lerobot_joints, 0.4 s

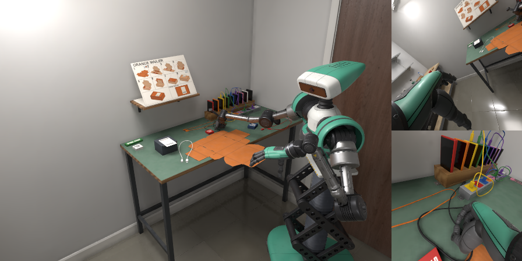R joints 52 33 4 37 -19 -66 99, 569 -675 844, 38 -14 -91, -36 -93 0, 0, tips 18 39 104, 19 56 106, 7 43 67, -10 40 60, -21 39 54. L joints 7 48 45 132 85 -96 -6, 370 342 1129, 24 -13 -96, -84 46 -27, 96, tips 15 12 123, 21 -106 124, 4 -106 125, -13 -107 122, -28 -104 102. Torso joints 273. Base. Camera 586 1334 1763, 6 -91 -42, -100 -5 -4
{"right_j1.pos": 52.0, "right_j2.pos": 32.9, "right_j3.pos": 4.3, "right_j4.pos": 37.0, "right_j5.pos": -18.6, "right_j6.pos": -66.2, "right_j7.pos": 99.1, "right_grip.pos": 0, "right_thumb_x.pos": 18.3, "right_thumb_y.pos": 39.0, "right_thumb_z.pos": 104.3, "right_index_x.pos": 19.3, "right_index_y.pos": 55.6, "right_index_z.pos": 105.9, "right_middle_x.pos": 6.6, "right_middle_y.pos": 43.1, "right_middle_z.pos": 67.3, "right_ring_x.pos": -9.7, "right_ring_y.pos": 39.8, "right_ring_z.pos": 59.8, "right_little_x.pos": -20.8, "right_little_y.pos": 39.3, "right_little_z.pos": 54.3, "left_j1.pos": 7.2, "left_j2.pos": 47.6, "left_j3.pos": 44.6, "left_j4.pos": 132.2, "left_j5.pos": 84.9, "left_j6.pos": -96.4, "left_j7.pos": -6.4, "left_grip.pos": 100, "left_thumb_x.pos": 15.1, "left_thumb_y.pos": 12.0, "left_thumb_z.pos": 123.1, "left_index_x.pos": 21.1, "left_index_y.pos": -105.7, "left_index_z.pos": 124.2, "left_middle_x.pos": 4.0, "left_middle_y.pos": -106.2, "left_middle_z.pos": 125.3, "left_ring_x.pos": -12.5, "left_ring_y.pos": -106.9, "left_ring_z.pos": 121.5, "left_little_x.pos": -28.1, "left_little_y.pos": -104.4, "left_little_z.pos": 102.2, "t1.pos": 273.4, "forward.pos": 0.0, "left.pos": 0.0, "turn_left.pos": 0.0}

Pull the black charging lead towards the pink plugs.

{"right_j1.pos": 50.6, "right_j2.pos": 33.2, "right_j3.pos": 4.9, "right_j4.pos": 40.6, "right_j5.pos": -18.0, "right_j6.pos": -67.7, "right_j7.pos": 98.0, "right_grip.pos": 0, "right_thumb_x.pos": 18.1, "right_thumb_y.pos": 41.5, "right_thumb_z.pos": 104.3, "right_index_x.pos": 19.3, "right_index_y.pos": 53.6, "right_index_z.pos": 105.9, "right_middle_x.pos": 6.6, "right_middle_y.pos": 44.2, "right_middle_z.pos": 64.3, "right_ring_x.pos": -9.9, "right_ring_y.pos": 40.0, "right_ring_z.pos": 58.3, "right_little_x.pos": -20.7, "right_little_y.pos": 40.3, "right_little_z.pos": 52.3, "left_j1.pos": 7.2, "left_j2.pos": 47.6, "left_j3.pos": 44.6, "left_j4.pos": 132.2, "left_j5.pos": 85.0, "left_j6.pos": -96.4, "left_j7.pos": -6.4, "left_grip.pos": 100, "left_thumb_x.pos": 15.0, "left_thumb_y.pos": 12.0, "left_thumb_z.pos": 123.1, "left_index_x.pos": 21.1, "left_index_y.pos": -105.7, "left_index_z.pos": 124.2, "left_middle_x.pos": 4.0, "left_middle_y.pos": -106.2, "left_middle_z.pos": 125.3, "left_ring_x.pos": -12.6, "left_ring_y.pos": -106.9, "left_ring_z.pos": 121.5, "left_little_x.pos": -28.2, "left_little_y.pos": -104.4, "left_little_z.pos": 102.2, "t1.pos": 273.4, "forward.pos": 0.0, "left.pos": -0.1, "turn_left.pos": 0.0}
